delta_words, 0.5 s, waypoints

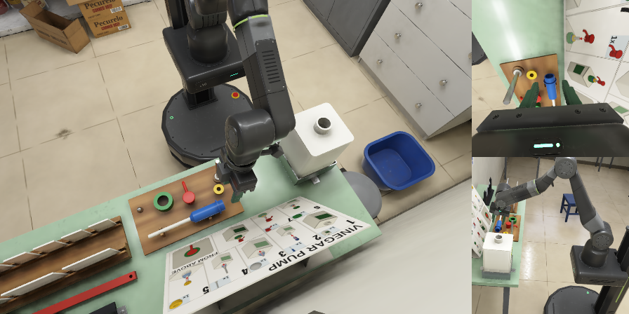R 12 662 221, -12 97 -20, 37 -14 -92, 47. Camera 1546, 3 90 43, 100 -4 0

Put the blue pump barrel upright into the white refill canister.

R left 21 down 37 near 16 ccw 2 tipleft 2
